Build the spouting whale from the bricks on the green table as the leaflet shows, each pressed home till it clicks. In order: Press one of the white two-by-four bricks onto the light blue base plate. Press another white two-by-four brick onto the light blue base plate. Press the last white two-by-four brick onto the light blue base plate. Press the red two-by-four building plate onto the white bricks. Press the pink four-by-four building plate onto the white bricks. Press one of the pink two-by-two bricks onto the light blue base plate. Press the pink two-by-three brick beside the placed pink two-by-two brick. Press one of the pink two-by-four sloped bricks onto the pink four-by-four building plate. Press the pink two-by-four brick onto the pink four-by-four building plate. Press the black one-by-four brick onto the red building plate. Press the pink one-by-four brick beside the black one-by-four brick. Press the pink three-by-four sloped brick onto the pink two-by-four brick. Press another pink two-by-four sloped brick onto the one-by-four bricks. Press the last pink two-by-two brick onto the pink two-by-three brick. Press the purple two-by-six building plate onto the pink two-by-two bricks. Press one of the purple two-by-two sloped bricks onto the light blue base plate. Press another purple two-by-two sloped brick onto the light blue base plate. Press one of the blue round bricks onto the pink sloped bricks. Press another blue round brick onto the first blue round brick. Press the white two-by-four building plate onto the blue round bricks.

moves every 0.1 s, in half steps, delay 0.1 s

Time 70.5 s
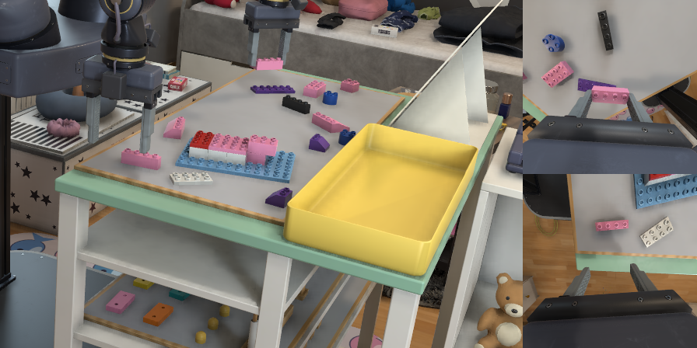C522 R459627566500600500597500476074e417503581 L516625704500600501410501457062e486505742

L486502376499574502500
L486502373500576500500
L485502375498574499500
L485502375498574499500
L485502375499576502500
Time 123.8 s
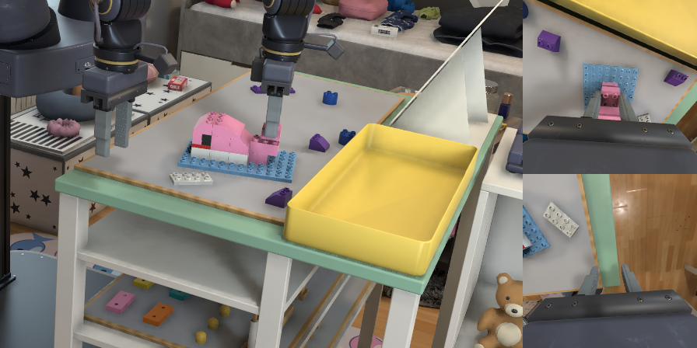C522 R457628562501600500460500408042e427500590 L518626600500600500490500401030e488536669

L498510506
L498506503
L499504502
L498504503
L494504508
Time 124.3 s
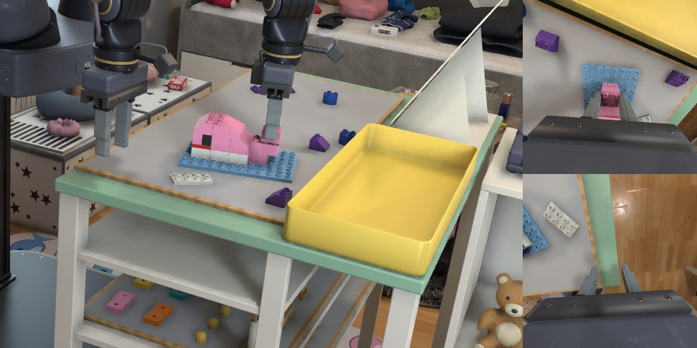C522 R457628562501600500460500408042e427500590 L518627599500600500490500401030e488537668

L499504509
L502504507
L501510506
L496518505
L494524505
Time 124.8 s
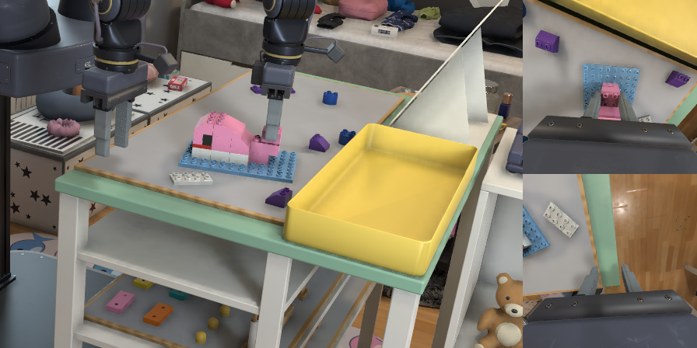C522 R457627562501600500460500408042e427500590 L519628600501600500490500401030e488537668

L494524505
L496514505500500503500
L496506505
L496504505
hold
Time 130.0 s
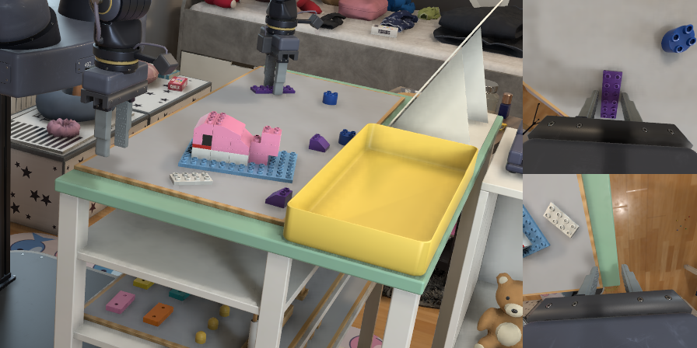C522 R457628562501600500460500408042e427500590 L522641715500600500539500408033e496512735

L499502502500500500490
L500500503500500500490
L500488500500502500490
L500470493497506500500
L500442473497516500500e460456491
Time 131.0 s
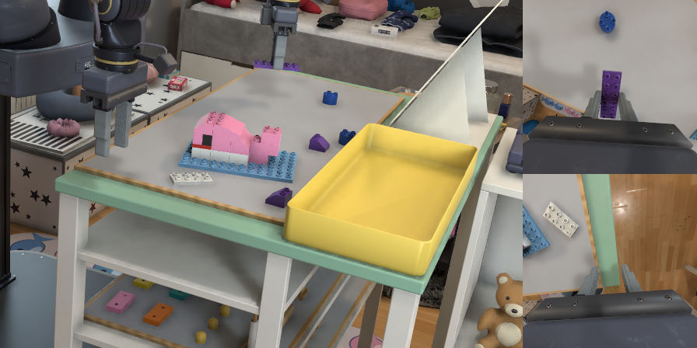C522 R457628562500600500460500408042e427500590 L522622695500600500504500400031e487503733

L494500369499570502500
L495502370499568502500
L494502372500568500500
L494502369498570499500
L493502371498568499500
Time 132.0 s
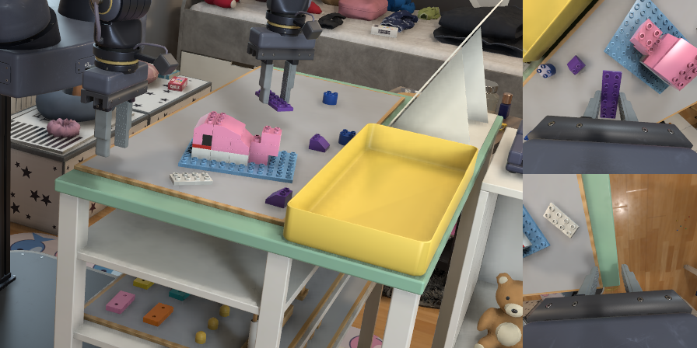C522 R457628562501600500460500408042e427500590 L519621626499600500407500464031e498523696

L493502391498558499500
L494502409498548499500
L496504438498536499500
L497508463498522499500
L499506487498510499500
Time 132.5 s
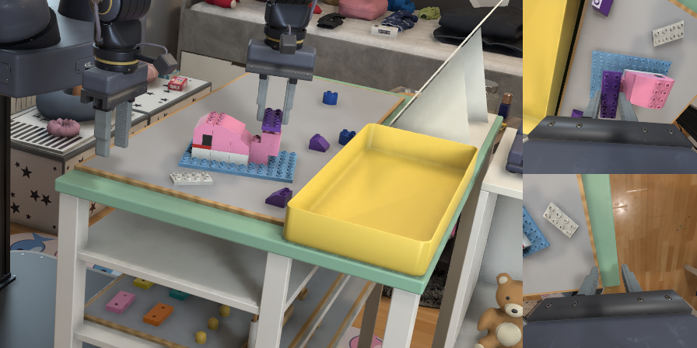C522 R457628562501600500460500408042e427500590 L518622601499600501400499508031e496538676

L498504499
hold
hold
L500504503
L499506502
L499508502
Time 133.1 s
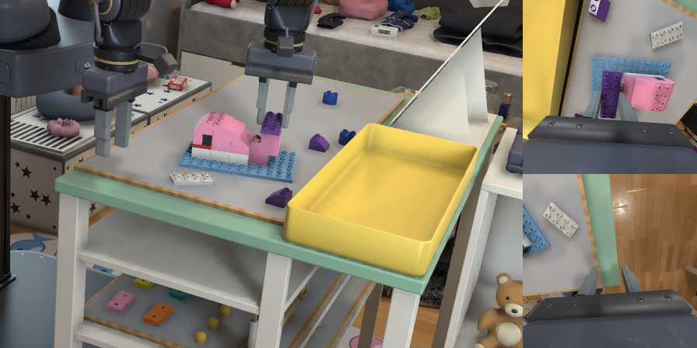C522 R457628562501600500460500408042e427500590 L518623600500600500401500511031e495540674

L499510504
L501508506
L501504506
L500502507
L496502509
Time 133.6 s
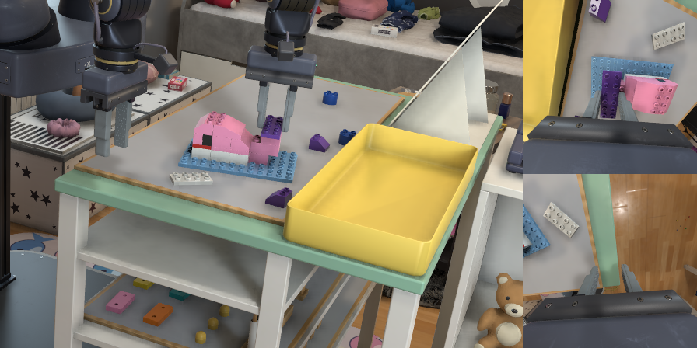C522 R457628562501600500460500408042e427500590 L519624599499600500401499511031e495542674

L494502505
L494504501
L497510500
L498518503
L498522506
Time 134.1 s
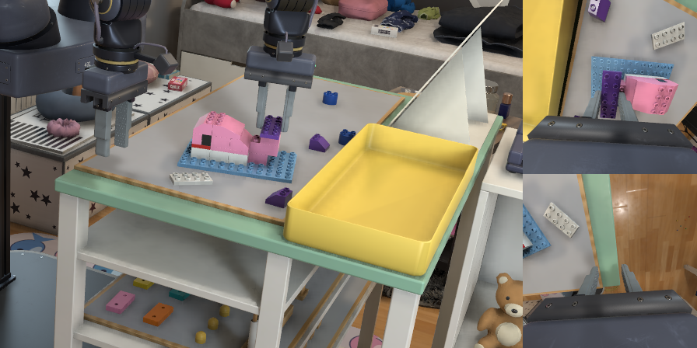C522 R457627562501600500460500408042e427500590 L518624599500600500401500511031e495541674

L498522506
L498514506
L498506506
L498504506
hold
hold
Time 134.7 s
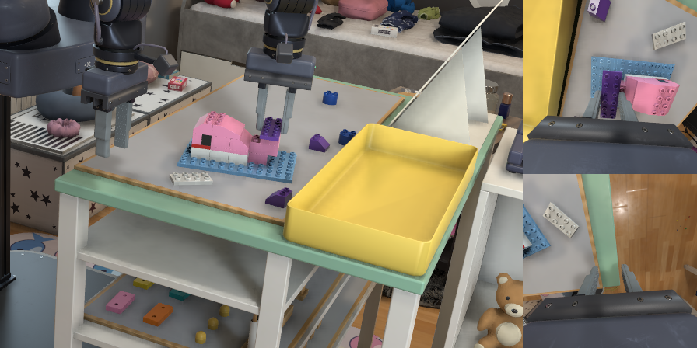C522 R457628562500600500460500408042e427500590 L518625599500600500401500511031e495542674

hold
L498504506500500500514
L498504506500500500507
hold
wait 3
L499498504
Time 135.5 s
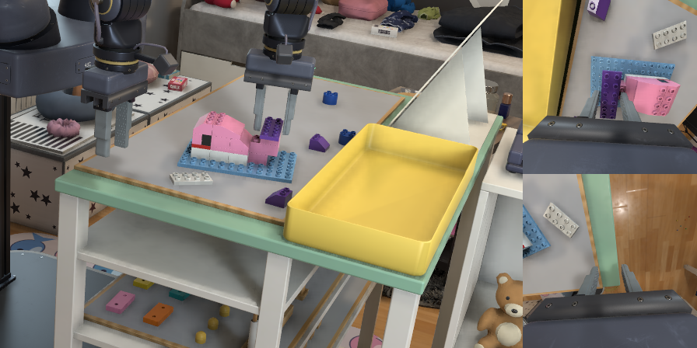C522 R457628562501600500460500408042e427500590 L518625599500600500401500511038e495542674

L498486503
L499474504500500500504
L503474512500492500500
L512484521500480500500
L524492535500460500500
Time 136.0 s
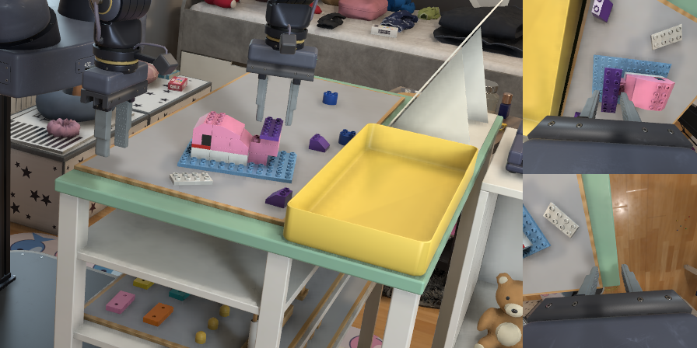C522 R457628562501600500460500408042e427500590 L519621600500600500400500507038e495539675

L535498548498442499500
L542500561498430499500
L547500564500426500500e509500514
L547502564500424500500
L549506565500422500500
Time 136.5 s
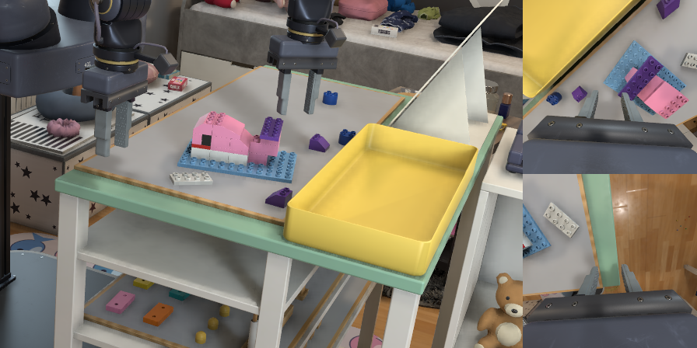C522 R457627562501600500460500408042e427500590 L529620613500600500412500452042e498535683

L547516561500424500500
L544530562500424500500
L538544553500436500500
L531550542500452500500
L517544527500470500500
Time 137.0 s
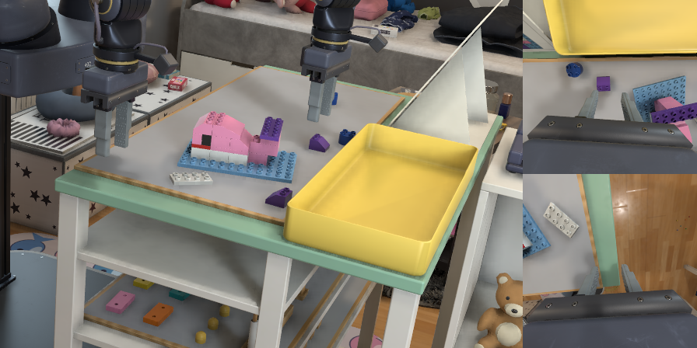C522 R457628562501600500460500408042e427500590 L541627627500600500457500410042e502534690

L508530516500484500500
L500514507
hold
hold
hold
L499510502498502499500
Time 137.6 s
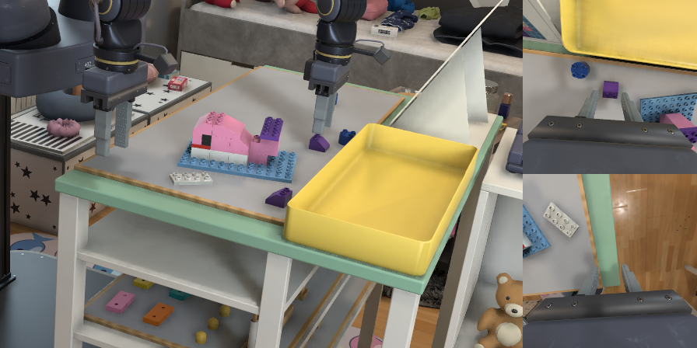C522 R457628562501600500460500408042e427500590 L543632630500600500467500406042e504537690

L499522502498504499500
L498532503
L499534502
L499526502
L499516504500500500460
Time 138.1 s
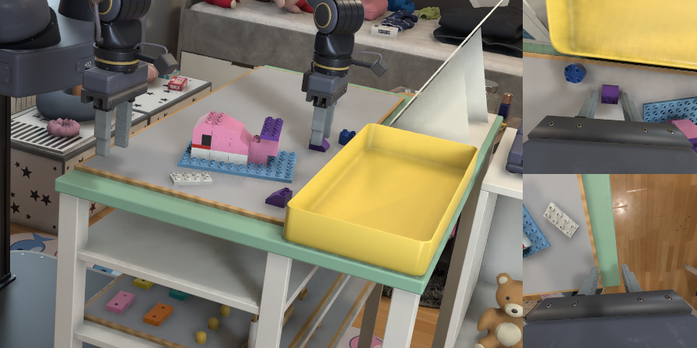C522 R457628562501600500460500408042e427500590 L543638629500600500465500406042e504540689

L498508503500500500460
L498504503500500500460
hold
L498502503500500500463
hold
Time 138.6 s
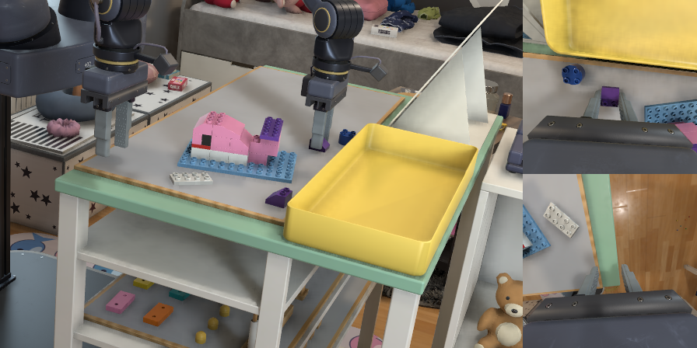C522 R457628562501600500460500408042e427500590 L543639629500600500465500406030e505542689

L498498503
L499486504
L499468502498502499500
L491440496498508499500
L481416486500516500500
L461418472500530500500
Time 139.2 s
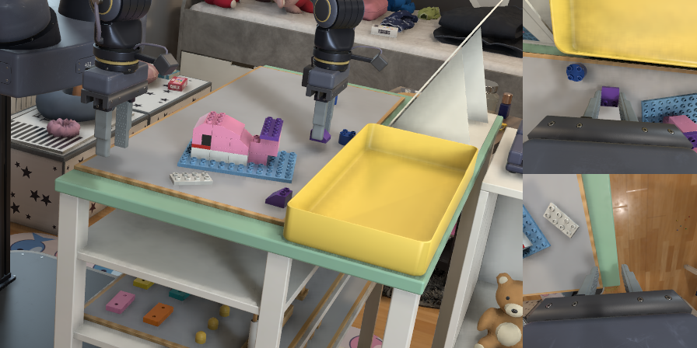C522 R457628562500600500460500408042e427500590 L542633629501600499463500407030e503537690

L444434454499544502500e472480464
L426462439502560501500e472502450
L413484429502570501500e468514435
L403498422500578500500
L406502422497578500500
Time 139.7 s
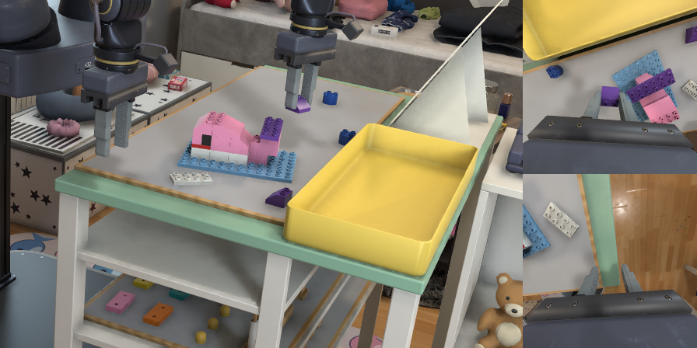C522 R457628562500600500460500408042e427500590 L527618615500600500427500431030e498531686

L403502419499578502500
L409502424500574500500
L416502432500566500500
L432504448498556499500
L455506467498538499500
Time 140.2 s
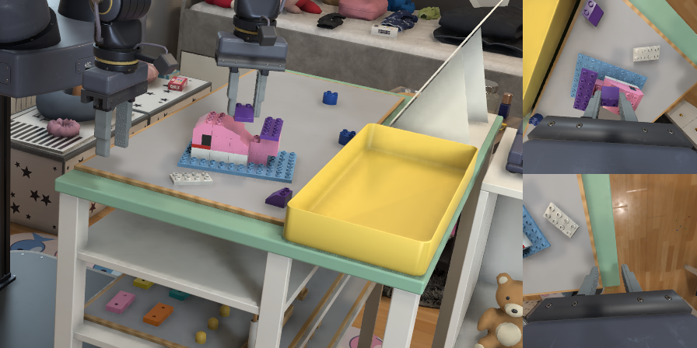C522 R457628562501600500460500408042e427500590 L504618594499600500400499491030e490535671

L470510480499524502500
L488508493499510502500
hold
L496502505
hold
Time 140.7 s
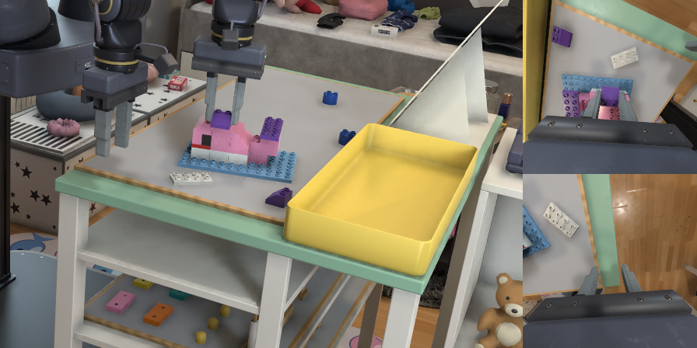C522 R457628562501600500460500408042e427500590 L497620588499600500401499511030e487537667

L498504506
L499514504501500498500
L498532506
L498556506
L500574507
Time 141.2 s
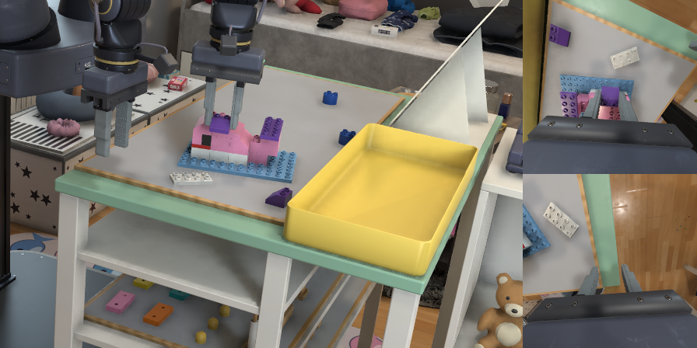C522 R457628562501600500460500408042e427500590 L497623589500600500401500511030e486539666

L500568507
L500546507498498499500
L500524510
L498514513
L497506510
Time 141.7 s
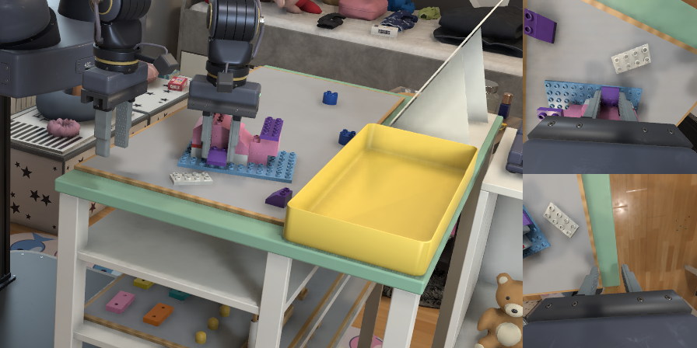C522 R457628562501600500460500408042e427500590 L497637589500600500401500510030e487545664

L496504509
L500504507
L504504505
L502510504
L498518503
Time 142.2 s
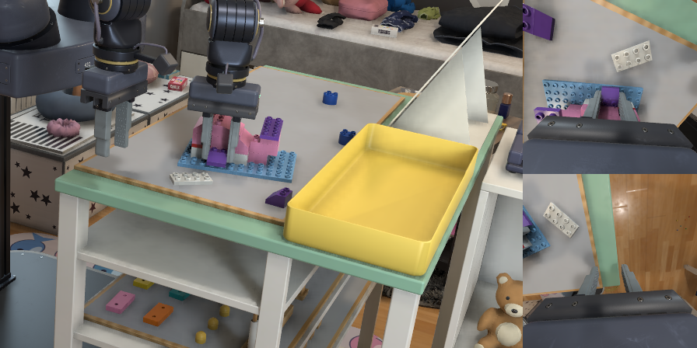C522 R457628562501600500460500408042e427500590 L497637590500600500401500511030e488545665

L495522504
L495522504
L496514505
L496506505
L496504505
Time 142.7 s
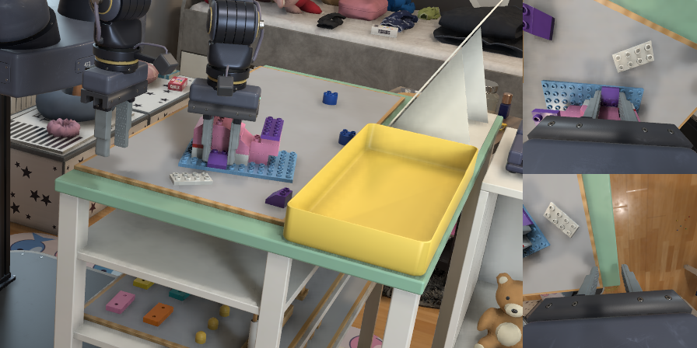C522 R457628562501600500460500408042e427500590 L497638590500600500401500510030e488546664

hold
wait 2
L495504504500502500515
L495504504500502500507
hold
hold
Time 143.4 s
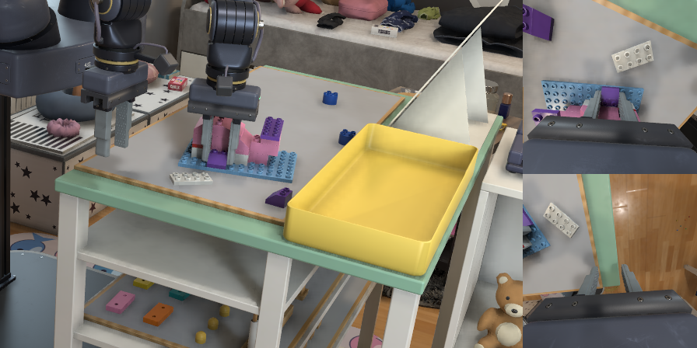C522 R457628562501600500460500408042e427500590 L497638590500600500401500511030e488545664

hold
hold
L499496504
L499486504e486518482
L499468504
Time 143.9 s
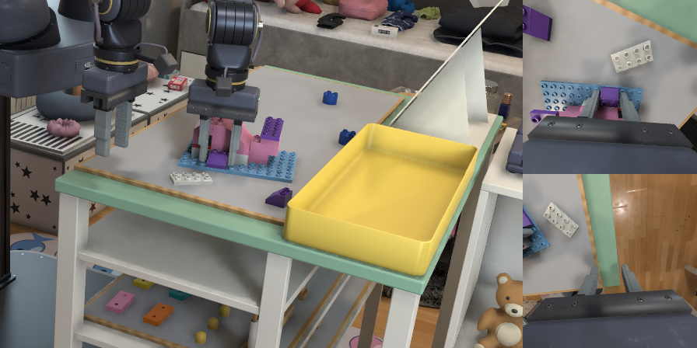C522 R457628562501600500460500408042e427500590 L497638590500600500401500511037e487546664

R506500505 L499442504
R514500505500500503500 L498422503500500500504
R526500504 L500426507
R539500504 L503446512
R556500504 L512474531500502500500
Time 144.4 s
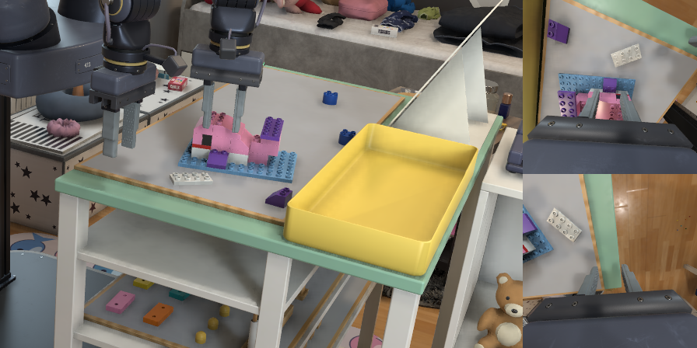C522 R460627562499600500460500408042e429501591 L497622590500600500401500511037e487538667

R569500503 L522490551500504500500
R581500505e544534487 L537500579500506500500
R589500503e547538490 L547502599500510500500
R589502503 L554502613499510502500
R589504503 L554502619500512500500
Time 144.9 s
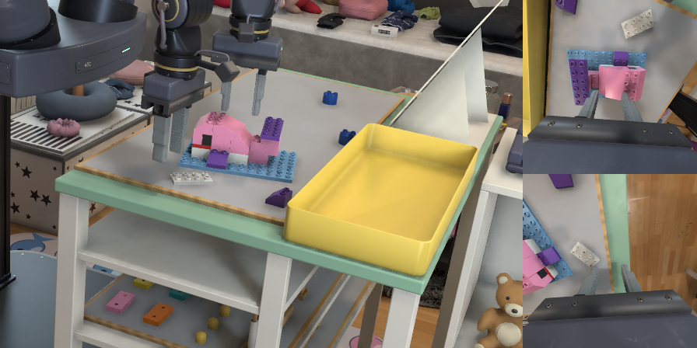C522 R480627562499600500460500408042e440506593 L506620607500600500401500517041e494530680

R592504503 L560502625500512500500e530484574
R594506504 L558504624500512500500e527490572
R592508503 L558508621500510500500
R590510502 L558510621500510500500
R580512502 L558514621502512501500
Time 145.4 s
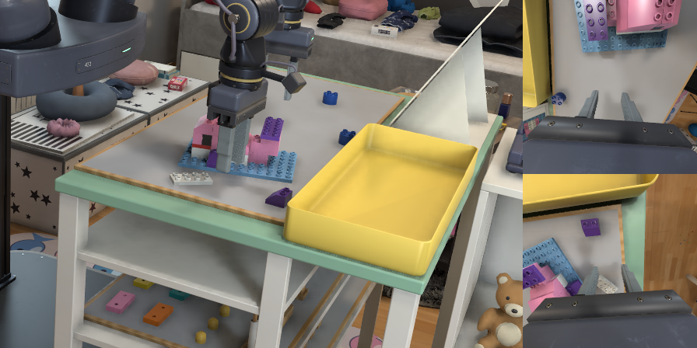C522 R504629562499600500460500408042e453517595 L520621638500600499404501526041e502523705

R575514503 L560518625502512501500
R560512502 L558524621500510500500
R546510501 L556526620500510500500
R532506501 L556526623500512500500e506514559
R520504503 L558526621500512500500e505518558
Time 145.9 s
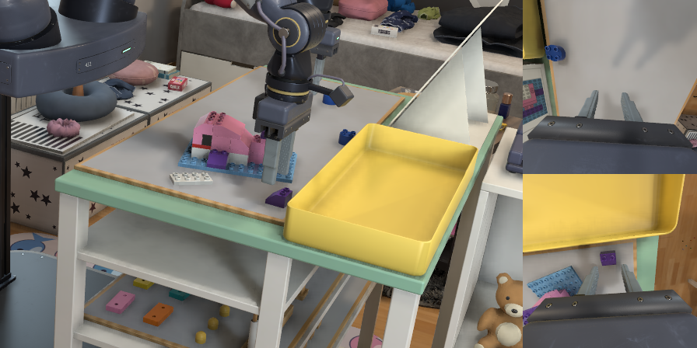C522 R521632562499600500460500408042e462530595 L535626669500600500407500536041e504523727

L558522621500512500500e501516553
L558520621500510500500e500514547
L551516607500510500500e500514537
L541516589500508500500
R500502503 L530510561501506498500
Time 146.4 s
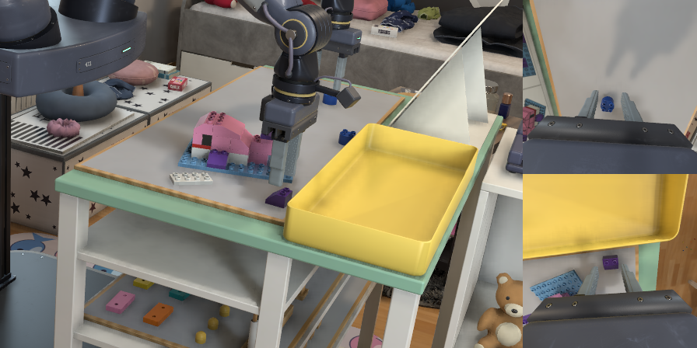C522 R522632562499600500460500408042e464532595 L549631698499600500411500545041e504528745

L519506539
L509504519
hold
hold
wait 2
R498500503
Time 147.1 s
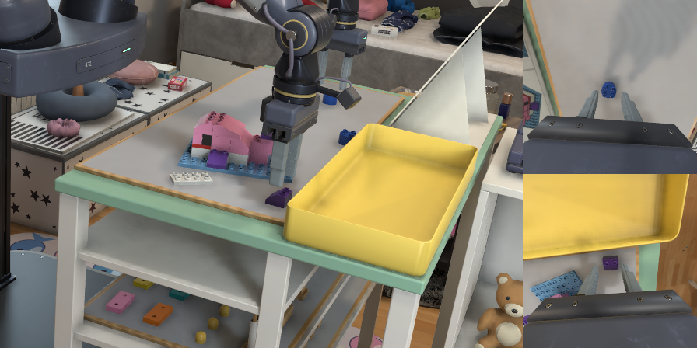C522 R523632562499600500460500408042e464533595 L553632705500600500411500546041e504530749

hold
R499498502
L500502500
hold
R498502503
hold
R498512503498498499500
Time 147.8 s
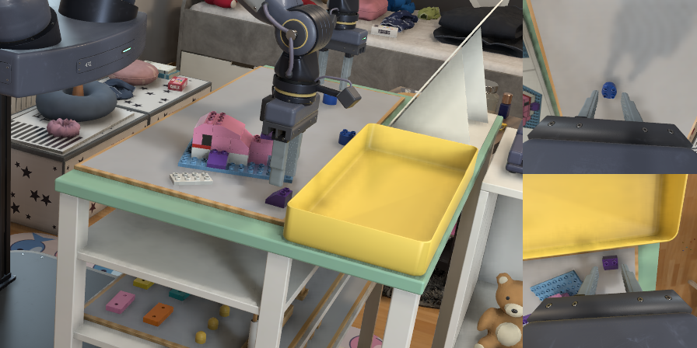C522 R522632562499600500460500408042e464532595 L553632705500600500411500546041e504530749

R497522500498496499500
R497532500
R499532502
R499526504
R498518503500500500460
